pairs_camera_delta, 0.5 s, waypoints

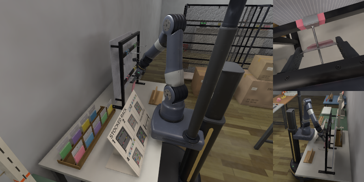R -16 -107 1126, -45 63 63, 26 -58 77, 81. Base. Camera 749, 1 -85 -53

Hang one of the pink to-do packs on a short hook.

position x=-16 y=-3 z=+5 rotation rx=-3.3 ry=-4.0 rz=+5.4 grip=-4 | base forward=+0 left=+0 turn_left=+0.0
